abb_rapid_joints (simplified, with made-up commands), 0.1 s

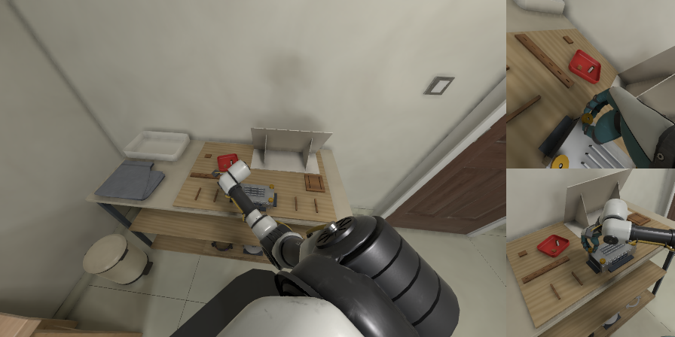R joints 19 8 77 -12 -66 36, 542 -350 79, 0 1 -100, 83 -56 -1, 15, tips 14 32 123, 25 63 126, 7 62 124, -9 41 57, -21 40 52. Torso joints 456. Base. Head -39 45. Camera 55 -55 760, 54 -44 -71, -63 -78 0
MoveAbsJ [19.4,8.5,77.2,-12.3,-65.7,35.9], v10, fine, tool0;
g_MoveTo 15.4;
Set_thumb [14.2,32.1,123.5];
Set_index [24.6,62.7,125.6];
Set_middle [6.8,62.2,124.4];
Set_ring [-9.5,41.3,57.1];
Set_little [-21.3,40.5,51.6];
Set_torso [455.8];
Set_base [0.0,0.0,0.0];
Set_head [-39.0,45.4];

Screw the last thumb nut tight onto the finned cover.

MoveAbsJ [26.2,3.2,65.1,-30.7,-75.2,66.7], v800, fine, tool0;
g_MoveTo 0.6;
Set_thumb [19.0,54.1,115.5];
Set_index [21.6,47.6,120.4];
Set_middle [5.7,53.3,120.4];
Set_ring [-10.0,41.8,56.7];
Set_little [-21.0,40.4,51.8];
